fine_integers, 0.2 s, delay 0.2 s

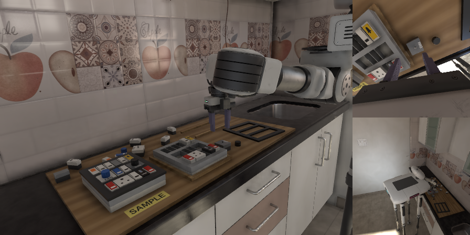R 564 9 936, 0 0 -100, -52 -85 0, 57. Base. Camera 223 789 1219, 55 -79 -27, -83 -55 -7
56407,880,93588,-30210,8476,55,5666,0,0,0

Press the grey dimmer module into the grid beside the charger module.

56224,-733,90212,-30988,4929,77,5666,0,7,0
